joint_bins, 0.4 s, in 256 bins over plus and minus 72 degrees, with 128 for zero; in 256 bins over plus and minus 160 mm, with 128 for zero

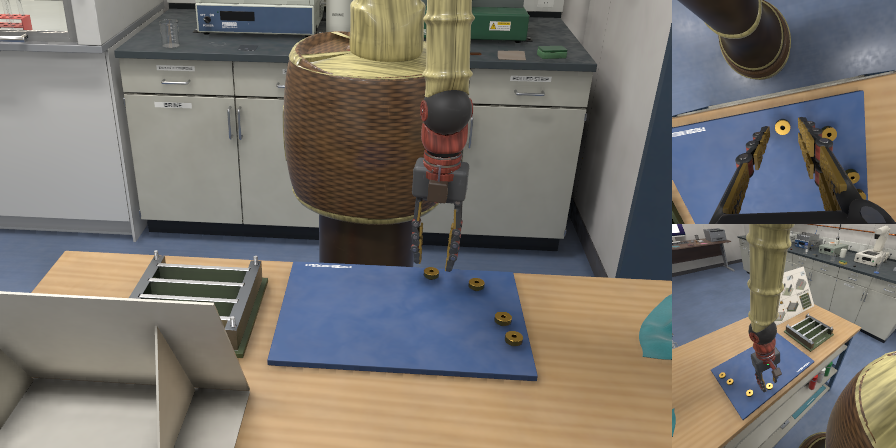R joints 63 27 42 101 -1 10 25, 232 -391 63, 0 0 -100, 100 7 0, 46. Torso joints 421. Base. Camera 407 -1542 749, -26 84 -48, 95 30 0

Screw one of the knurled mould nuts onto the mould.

128 128 128 128 128 128 127 89 128 128 128 128
